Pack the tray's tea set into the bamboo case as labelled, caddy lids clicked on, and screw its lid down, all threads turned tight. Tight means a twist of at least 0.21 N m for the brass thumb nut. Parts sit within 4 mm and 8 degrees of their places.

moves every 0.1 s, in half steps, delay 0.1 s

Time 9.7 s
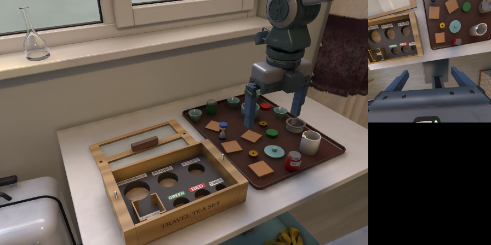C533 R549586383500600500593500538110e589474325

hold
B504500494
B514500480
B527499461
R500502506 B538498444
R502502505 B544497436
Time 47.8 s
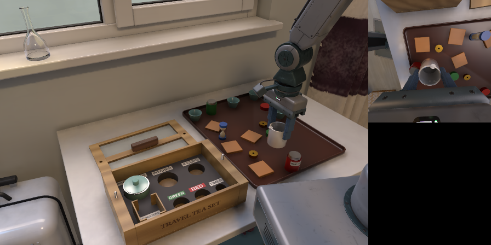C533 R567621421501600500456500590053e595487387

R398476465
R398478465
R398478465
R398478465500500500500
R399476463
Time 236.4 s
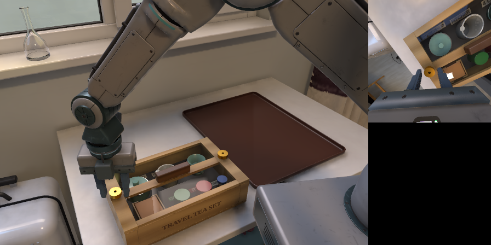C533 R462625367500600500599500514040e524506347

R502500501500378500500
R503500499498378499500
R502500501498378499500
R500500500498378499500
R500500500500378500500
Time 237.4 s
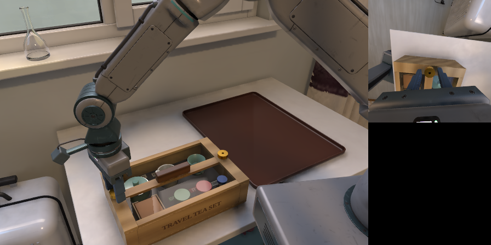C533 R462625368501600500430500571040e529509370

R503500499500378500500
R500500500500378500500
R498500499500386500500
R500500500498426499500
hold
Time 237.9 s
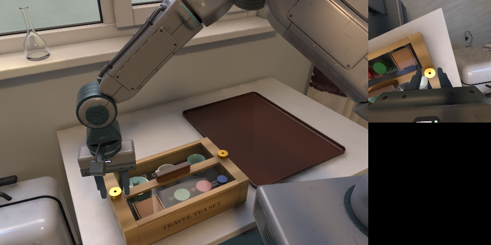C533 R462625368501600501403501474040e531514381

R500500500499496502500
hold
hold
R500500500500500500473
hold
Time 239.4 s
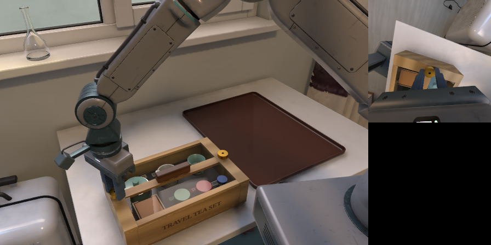C533 R462625368500600500430500572026e529510372

R502500501500622500500
R502500501501622498500
R502500501501624498500
R502498501501624498500
R502498501502622501500
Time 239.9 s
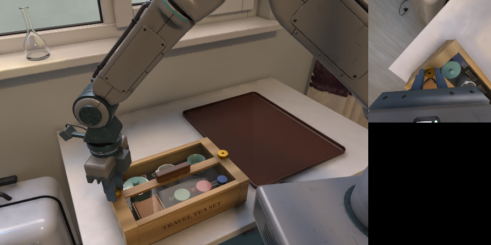C533 R462625367501600500533500595026e527507361

R502498501503622499500
R502498501503622499500
R502498501503622499500
R502498501502622501500
R502498501502622501500
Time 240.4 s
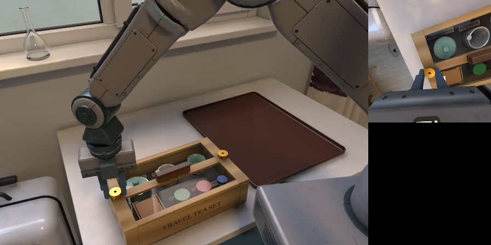C533 R462625367500600500599500514026e524506350

R502498501501622498500
R502498501501624498500
R502498501503624499500
R504498501503622499500
R504498501502622501500
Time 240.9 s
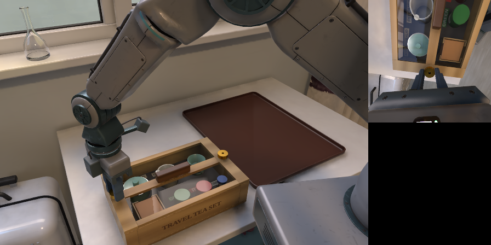C533 R461625367501600500557500418026e521508339

R504498501502622501500
R504498501503614499500
R504498501501574498500
hold
hold
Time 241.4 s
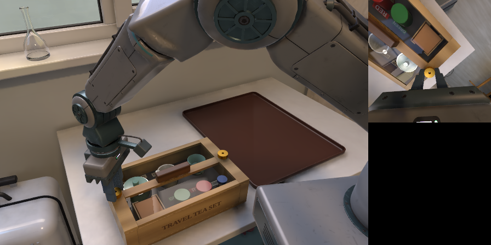C533 R461625367500600500473500404026e519511329

hold
R502498501500500500514
hold
hold
hold
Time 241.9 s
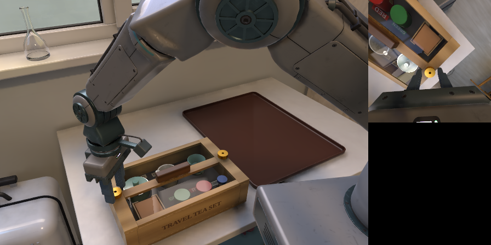C533 R462624367500600500472500404040e519511329

R501500498500472500500
R501500498500426500500e504494517
R500500500500390500500
R500500500500378500500
R500498500498378499500
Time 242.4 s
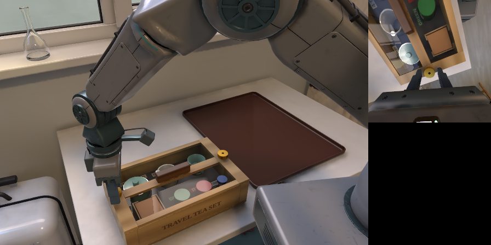C533 R462625367500600500528500404040e520510332

R500500500498378499500
R500500500498378499500
R500500500500378500500
R500498500500378500500
R500500500498376499500
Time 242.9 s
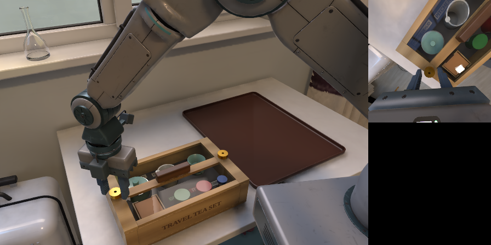C533 R462625367501600501598500481040e523507343

R502500501498378499500
R502500501498378499500
R502500501498378499500
R500500500498378499500
R500500500498378499500
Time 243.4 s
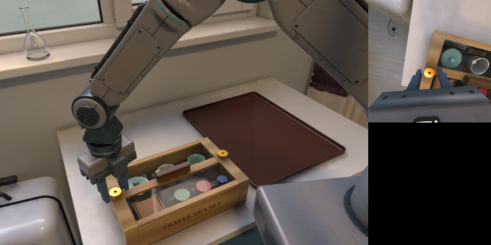C533 R462625367501600500561499580040e525507355

R500500500497378501500
R502500501497378501500
R502500501500378500500
R501500498500378500500
R501500498498378499500
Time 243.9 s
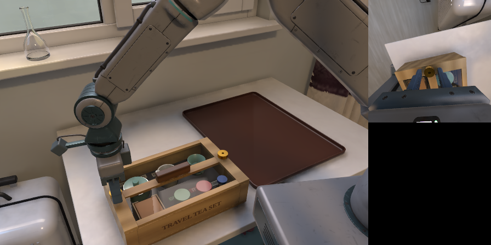C533 R462625368501600500456500590040e528508367

R499500502498378499500
R501500503499378502500
R501500498499378502500
R503500499500378500500
R500500500498404499500
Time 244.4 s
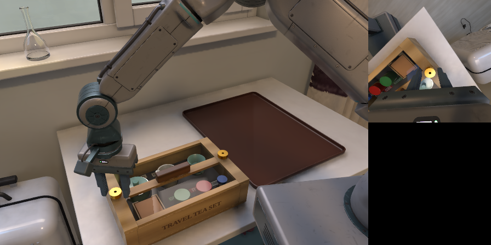C533 R462625368500600500400500502040e531512378

R499500502498450499500
hold
hold
hold
hold
R501500498500500500474
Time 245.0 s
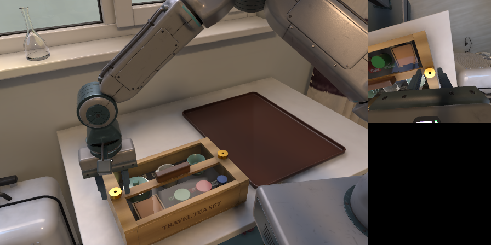C533 R462625368501600500405501469040e532515382

hold
hold
R502500501
R502500501500510500500
R502500501502550501500
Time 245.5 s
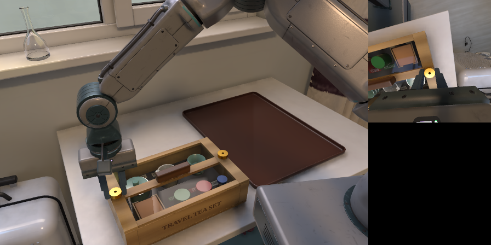C533 R462625368501600500405501469027e531515382

R502500501502594501500
R502500501500618500500
R502500501501622498500
R502500501501624498500
R502500501503624499500
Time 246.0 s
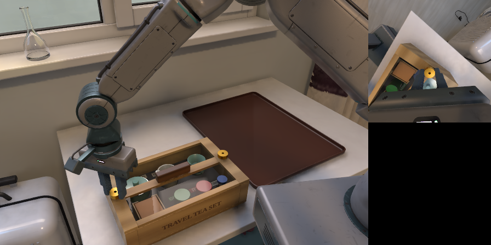C533 R462625368500600500410500544026e530511375

R502500501501624498500
R502500501501622498500
R502500501502622501500
R502500501503622499500
R503500499501622498500
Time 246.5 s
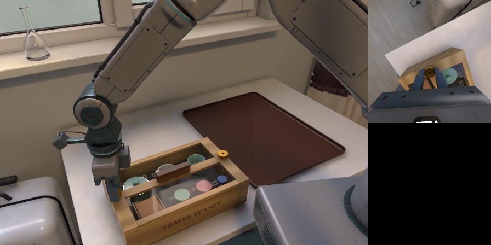C533 R462625368500600500500500600026e527508364

R502500501500622500500
R502500501502624501500
R502498501503624499500
R502498501503622499500
R502498501503622499500
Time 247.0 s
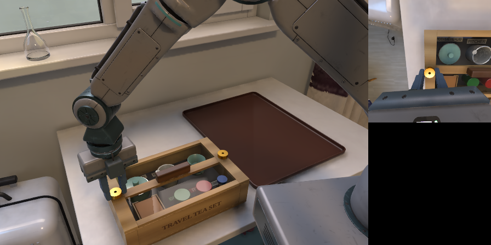C533 R462625367500600500589500545026e525506352

R502498501502622501500
R502498501500622500500
R502498501500622500500
R502498501503622499500e486512447
R502498501503622499500
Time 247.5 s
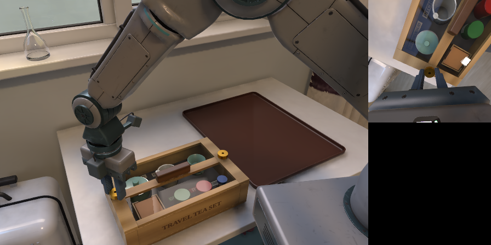C533 R462625367500600500581500441026e522508341

R502498501503622499500
R502498501502622501500
R502498501502614501500
R502498501502574501500
R502498501500530500500
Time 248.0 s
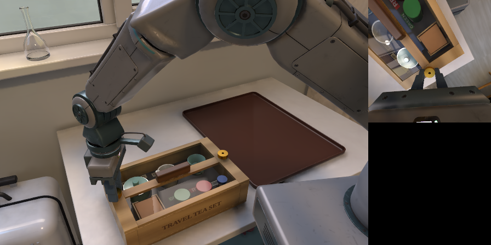C533 R462625367500600500486500401026e519511330

hold
hold
R502498501500498500514
hold
hold
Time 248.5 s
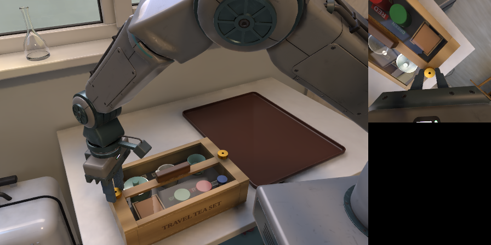C533 R462625367500600500473500404040e519512328

R501500498
R501500498501492498500
R501500498500452500500
R500500500500406500500
R500500500498382499500
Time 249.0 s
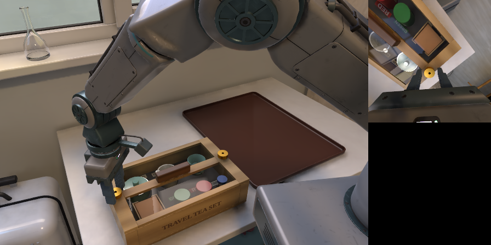C533 R462625367501600500486500401040e519511329

R500498500498378499500
R500500500498378499500
R500500500500378500500
R500500500497378501500
R502500501498378499500
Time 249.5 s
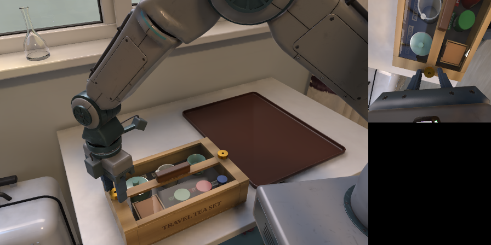C533 R462625367501600501581500441040e522508340

R501498503498378499500
R500498500498378499500
R500500500497378501500
R500500500497378501500
R500500500500378500500
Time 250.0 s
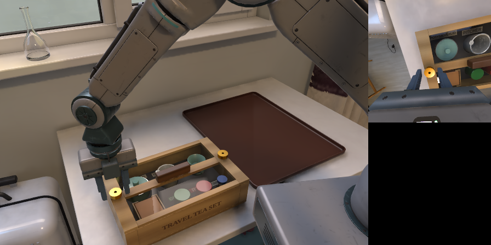C533 R462625367501600500589499546040e525506352

R500500500500378500500
R503502499498378499500
R502500501498378499500
R500500500500378500500
R500500500500378500500e508508535
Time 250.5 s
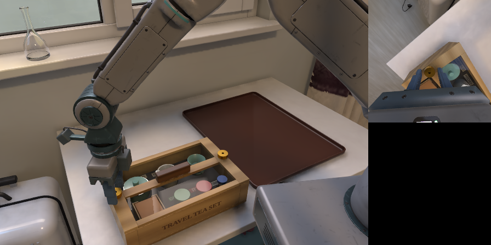C533 R462625367501600500499500600040e527508364

R502500501498378499500
R500500500498378499500
R500500500497378501500
R501500498497378501500
R502500501500378500500
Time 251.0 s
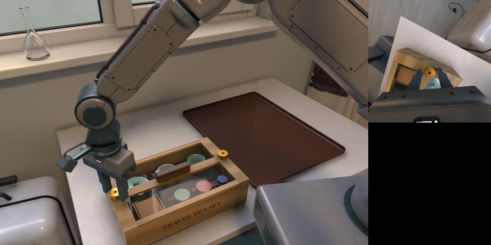C533 R462625368501600500410501544040e529511374

R500500500500386500500
R500500500500426500500
hold
R500500500500496500500
hold
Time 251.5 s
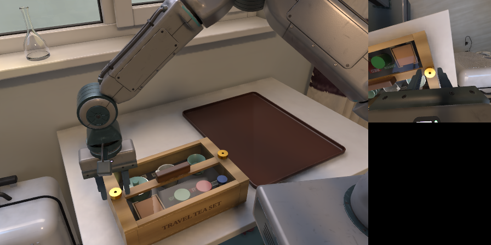C533 R462625368501600501405501469040e531514382

R500500500500500500474
hold
hold
hold
R502500501500508500500
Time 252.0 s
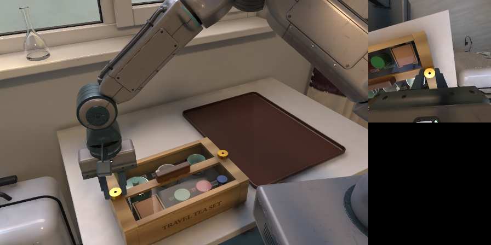C533 R462625368501600501405501469027e531514382

R502500501500550500500
R502500501500594500500
R503500499500618500500
R503500499502622501500
R503500499503624499500
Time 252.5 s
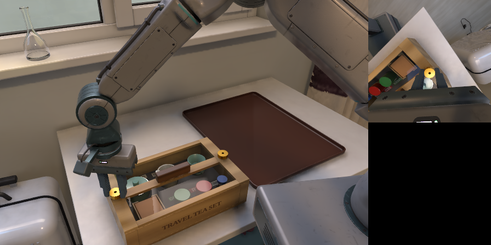C533 R462625368501600500403501524027e530512377

R503500499501624498500
R503500499500622500500
R502498501500622500500
R502498501501622498500
R502498501501624498500
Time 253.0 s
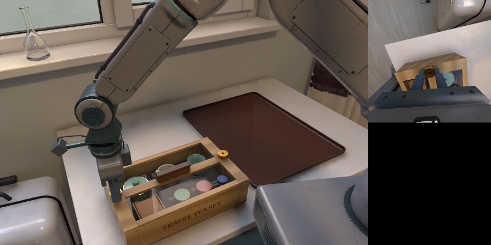C533 R462625368500600500478500597026e528508366

R503498499503624499500
R503498499503622499500
R503498499503622499500
R502498501502622501500
R502498501502622501500
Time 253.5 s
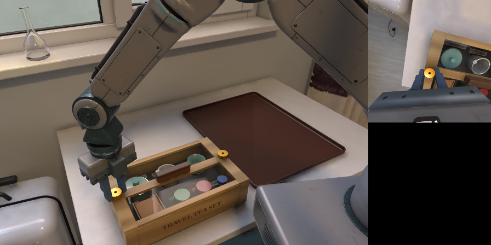C533 R462625367501600500577500564026e525507354

R502498501500622500500
R502498501501622498500
R502498501501622498500
R502498501503624499500
R502498501503624499500
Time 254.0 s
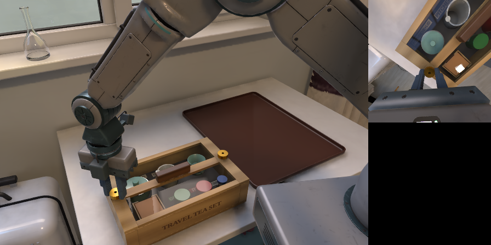C533 R462625367501600500592499460026e522507343

R502498501503622499500
R502498501502622501500
R502498501502622501500
R503498499502614501500
R503498499502574501500
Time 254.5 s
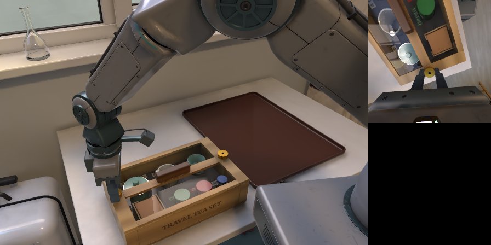C533 R461625367500600500505500400026e520510332

hold
R502498501501504498500
R503498499
hold
hold
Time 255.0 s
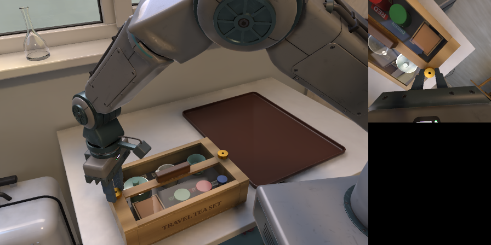C533 R462625367501600500472500404026e519512329

hold
R503498499500498500514
hold
hold
hold
R500500500500474500500
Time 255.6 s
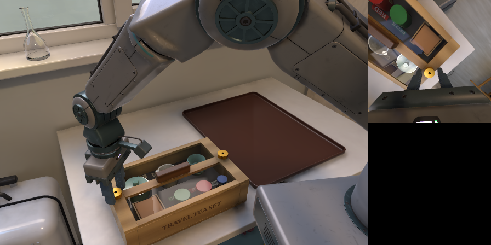C533 R462625367500600500473500404040e519511329

R500500500500428500500
R501500503500392500500
R501500503498378499500
R500500500498378499500e509490538
R500498500498378499500
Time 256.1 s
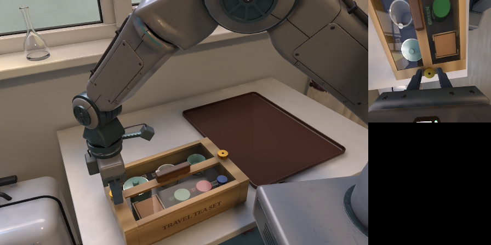C533 R462625367501600500548500412040e521509335

R500498500500378500500
R500500500498378499500
R500500500498378499500
R500500500498378499500
R502500501497378501500
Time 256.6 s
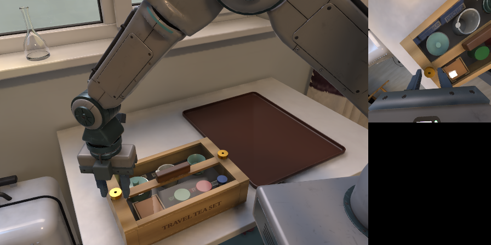C533 R462625367501600500600499503040e523507346

R500500500497380501500
R500500500498380499500
R500500500500378500500
R502500501500378500500
R502500501498378499500
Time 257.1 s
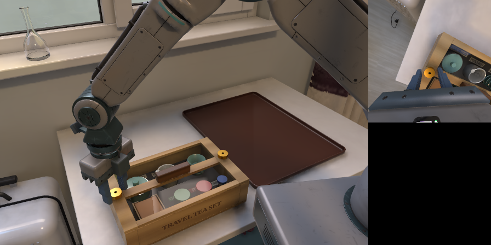C533 R462625367500600500543500590040e526507357

R500500500498378499500
R500500500498378499500
R501500498500380500500
R501500498499380502500
R500500500497378501500
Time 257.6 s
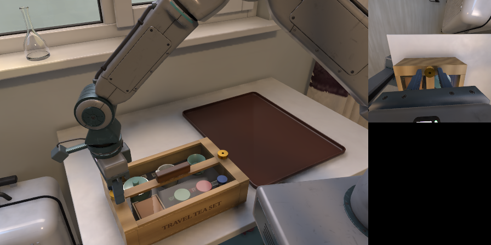C533 R462625367501600501439500580040e528509369

R501500503498378499500
R502500501500378500500
R500500500500378500500
R500500500498378499500
R500500500498380499500
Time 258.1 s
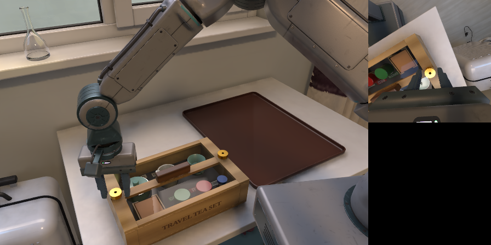C533 R462625368501600501402501482040e531513380

R500500500499406502500
R501500498499450502500
hold
R500500500
hold
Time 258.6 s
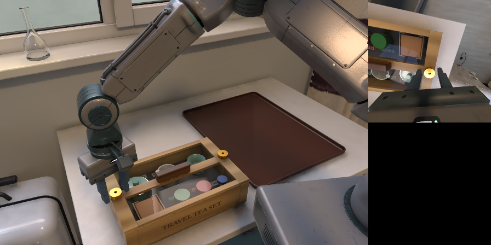C533 R462625368500600500426500433040e532517386

R501498503500502500474
hold
hold
hold
R500500500500524500500
R500500500500570500500
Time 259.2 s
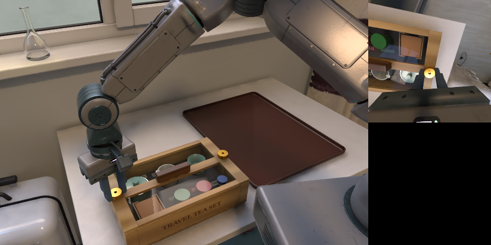C533 R462625368500600500425500434026e532517386

R500500500501604498500
R502500501501614498500
R502500501503616499500
R502500501503616499500
R502500501503616499500
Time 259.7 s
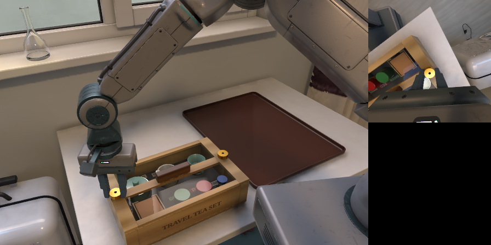C533 R462625368500600500401500512026e531513378

R502500501501616498500
R502500501501616498500
R502500501501616498500
R502500501501616498500
R502500501501616498500
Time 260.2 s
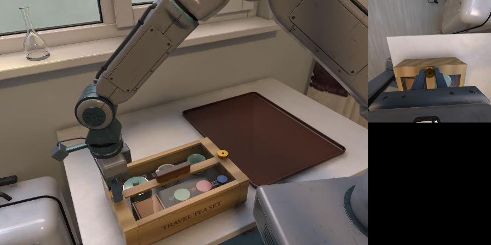C533 R462625368500600500460500592026e528509368

R502500501501616498500
R503500499503616499500
R503498499503614499500
R503498499503614499500
R502498501501616498500
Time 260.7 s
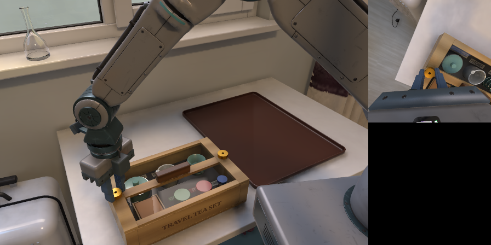C533 R462625367500600500559500581026e526507357

R503498499501616498500
R503498499503616499500
R503498499503618499500
R502500501502618501500
R502500501500618500500
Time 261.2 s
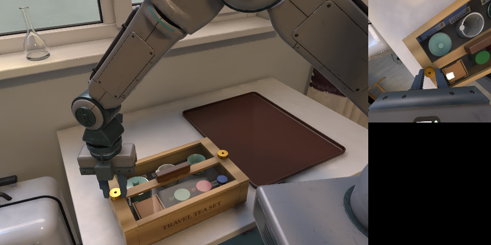C533 R462625367501600500600499490027e523507346

R502500501500618500500
R502500501501618498500
R502500501501616498500
R500500500503618499500
R500500500502606501500
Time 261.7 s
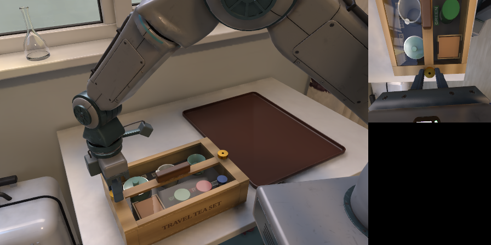C533 R462625367501600500541500409028e521509336

R500500500500584500500
R502500501500558500500e493510474
R500500500502536501500
R500500500502518501500
R502500501500508500500
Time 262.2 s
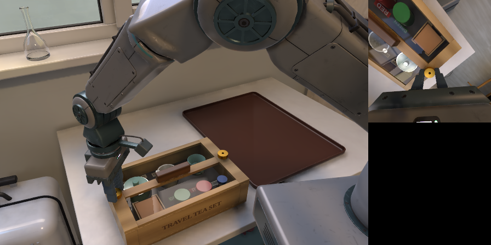C533 R462625367501600500476500403027e519512328

hold
hold
R502500501500500500514
hold
R500498500
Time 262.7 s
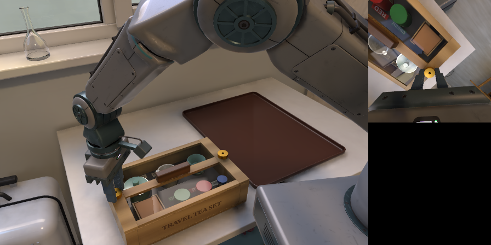C533 R462625367500600500473500404039e519512328

hold
hold
hold
R501490498500500500520
R501478498
R502456501
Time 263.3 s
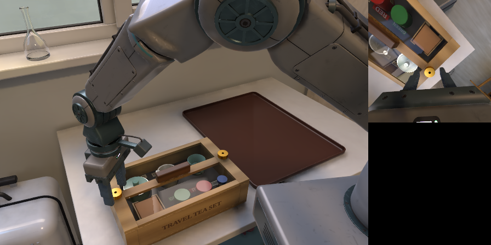C533 R462624367501600500473500404060e519512328

R502440501
R500430500
R500434500
R499450502
R502466501
